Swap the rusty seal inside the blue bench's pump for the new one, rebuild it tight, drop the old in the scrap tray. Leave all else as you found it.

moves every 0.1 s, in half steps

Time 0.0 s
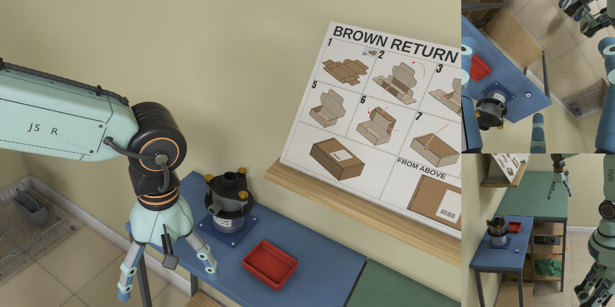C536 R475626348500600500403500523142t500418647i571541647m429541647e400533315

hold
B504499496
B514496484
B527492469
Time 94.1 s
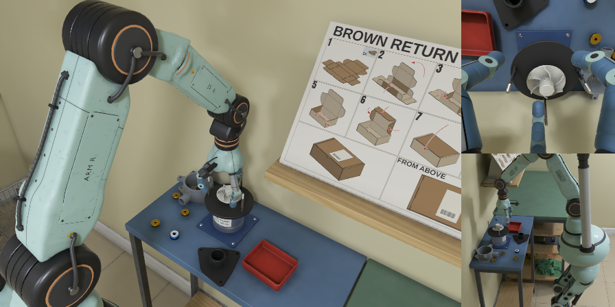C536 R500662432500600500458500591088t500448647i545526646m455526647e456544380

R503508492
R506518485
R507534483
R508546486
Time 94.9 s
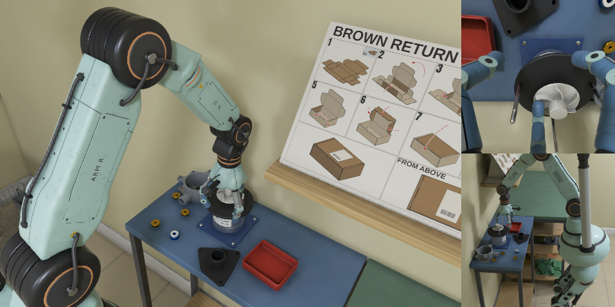C536 R502672429500600500458500591087t500448647i545526646m456525647e461547383

R509504519
R508502523m497502500
R504502528m495504500
R499502532m491507500
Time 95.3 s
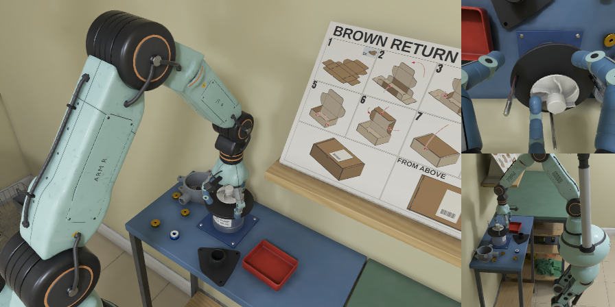C536 R503673433500600500458500591079t500448647i545526646m464515645e462549385

R491502536m487512501
R484502538m484515501
R471502533m484520501
R460502520m488515500
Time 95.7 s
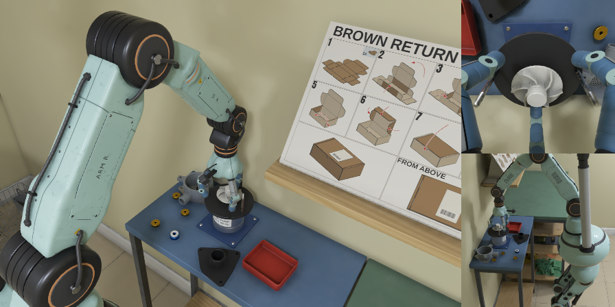C536 R498673440500600500458500591091t500448647i545526646m450526646e461550388

R456502503m493513500
R455500487m499509500
R461500472m505503500
R475500459m507498501
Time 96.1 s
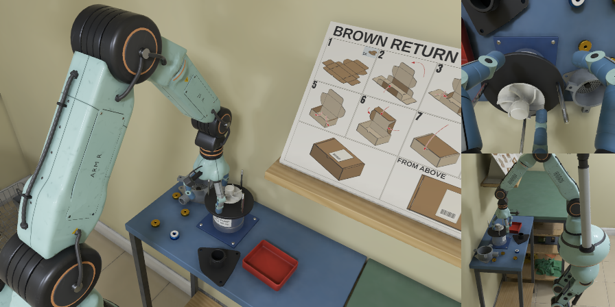C536 R490673437500600500458500591098t500448647i545526646m445538645e457547386

R494500451m510495501
R513500452m510492501
R532500464m508489501
R542500474m504489501
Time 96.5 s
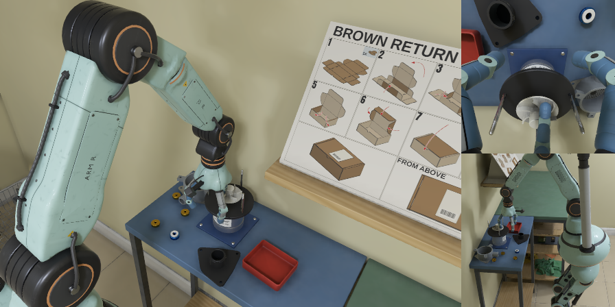C536 R493672427500600501457499590088t500448647i545526646m462536646e456544381

R531502485m500489501
Rm496491501
Rm496496501
Rm495496501
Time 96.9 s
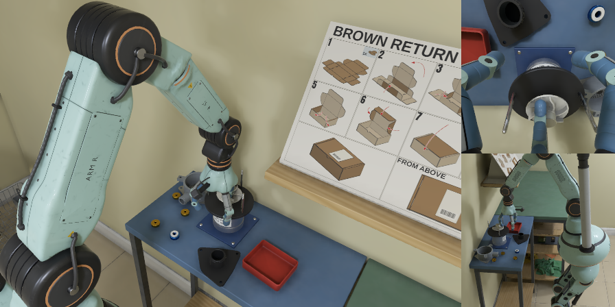C536 R496672426500600501458499591086t500448647i545526646m459527646e458544381

Rm494496500
Rm494496500
R515502506m495496500
R535502513
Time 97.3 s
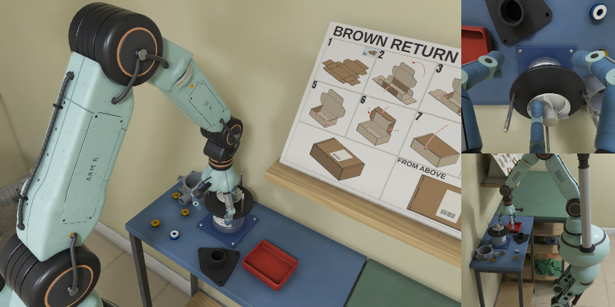C536 R498672427500600501458500591087t500448647i545526646m455523646e458545381

R540502527m497499500
R530502540m497501500
R513502547
R495502548m497503501
